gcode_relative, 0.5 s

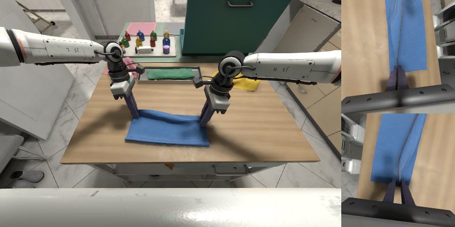R 428 -139 841, -14 14 -98, 99 1 -14, 18. L 467 156 843, -28 -14 -95, -96 0 28, 4. Base. Head 0 55. Camera 142 0 1310, 57 0 -82, 0 -100 0

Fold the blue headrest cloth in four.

T1 G91 G1 X13.1 Y-1.3 Z10.8 A0.1 B-0.5 C0.0 S40.1
T2 G91 G1 X12.5 Y2.4 Z10.0 A-0.1 B-1.2 C0.0 S40.2
